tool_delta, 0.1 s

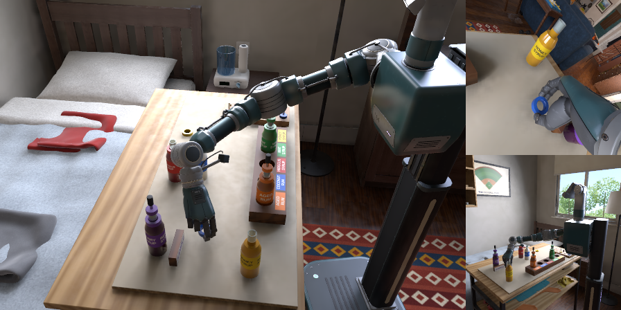R -64 880 753, -1 100 0, 36 0 -93, 35, tips 15 21 124, 24 72 125, 6 72 125, -10 40 61, -21 40 55. Base. Camera 934, 1 63 78, 100 -2 0

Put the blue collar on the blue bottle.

R506475469500500504485t501511498i499496499m500495499r500501497l500500499 B500500500
